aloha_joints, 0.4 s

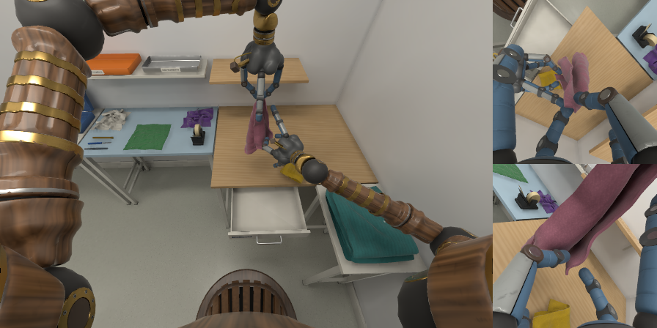R joints 72 55 -110 130 -3 -46 148, 706 -121 1081, 87 38 -31, 40 -92 0, 29, tips 0 -25 178, 142 0 161, 0 23 177, -145 0 158. L joints 16 111 -92 84 -74 88 154, 719 -51 1287, 9 0 -100, 6 100 0, 0, tips 0 11 176, 116 0 177, 2 -9 175, -115 0 177. Torso joints 422. Base. Head 0 52. Camera 113 -2 1659, 61 0 -79, 0 -100 0
[0.284, 1.936, -1.612, 1.471, -1.291, 1.529, 2.690, 0.00, 0.000, 0.011, 0.176, 0.116, 0.000, 0.177, 0.002, -0.009, 0.175, -0.115, 0.000, 0.177, 1.259, 0.963, -1.917, 2.271, -0.052, -0.801, 2.575, 0.15, 0.000, -0.025, 0.178, 0.142, 0.000, 0.161, 0.000, 0.023, 0.177, -0.145, 0.000, 0.158, 0.422, 0.000, 0.000, 0.000, -0.001, 0.909]

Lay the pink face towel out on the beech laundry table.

[0.284, 1.937, -1.612, 1.471, -1.290, 1.529, 2.691, 0.00, 0.000, -0.010, 0.161, 0.116, 0.000, 0.177, 0.000, 0.021, 0.152, -0.115, 0.000, 0.177, 1.246, 0.962, -1.904, 2.255, -0.045, -0.794, 2.572, 0.11, 0.000, -0.024, 0.179, 0.146, 0.000, 0.157, 0.000, 0.023, 0.179, -0.146, 0.000, 0.157, 0.422, 0.000, 0.000, 0.000, 0.000, 0.909]
